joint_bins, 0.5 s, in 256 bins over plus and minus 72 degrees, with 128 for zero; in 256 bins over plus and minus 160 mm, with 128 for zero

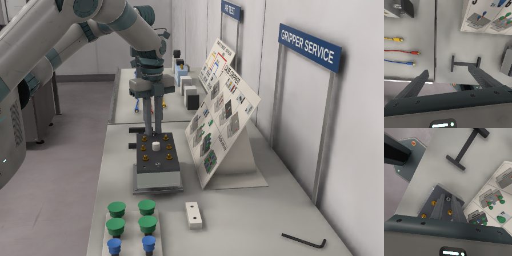R joints 139 -10 -129 92 -31 57 124, 511 122 112, 0 0 -100, 87 50 0, 22. L joints 130 67 -108 116 -68 101 -114, 467 401 162, -1 0 -100, 30 -95 0, 127. Torso joints 596. Base. Camera 570 -1010 584, 5 92 -38, 100 -5 1

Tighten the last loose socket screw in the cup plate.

111 138 151 128 99 145 42 43 128 128 128 128 128 128 128 253 128 128 128 128
